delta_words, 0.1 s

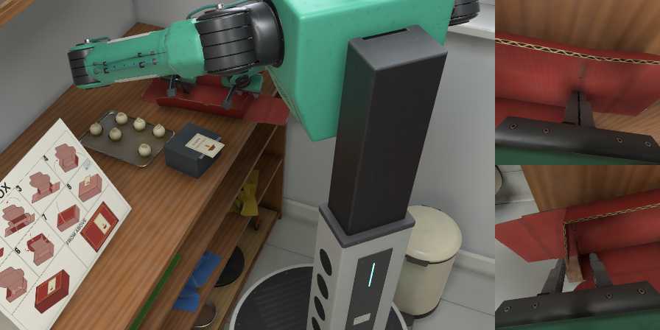R -4 1120 1490, 16 82 55, -96 0 28, 40. L -200 1163 1564, 12 91 41, -96 0 28, 1. Base. Camera 1999, 0 69 72, 100 1 0

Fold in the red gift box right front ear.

R right 1 down 18 away 9 tipaway 6 tipright 2 L down 12 away 1 tipnear 1 close 1 B500500500
